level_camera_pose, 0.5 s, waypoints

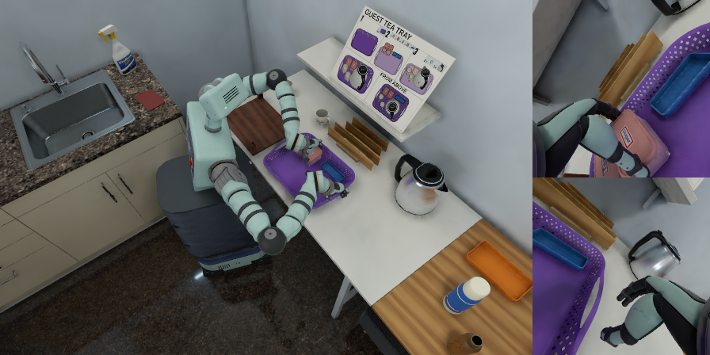R 192 1231 725, 0 100 0, 96 0 27, 47, tips 12 9 104, 18 69 105, 4 69 105. L 119 1254 981, -1 99 14, -80 8 -60, 81, tips 12 8 104, 18 -87 105, 3 -87 105. Base. Camera 1318, -6 83 56, 100 8 0
R548808431500600500596500527047t500500500i500500500m500500500 L530814495499599514420508440081t500500500i500500500m500500500 B500500500

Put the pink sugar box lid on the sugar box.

L530815497499600504420502440067t500493502i500504501m500502501
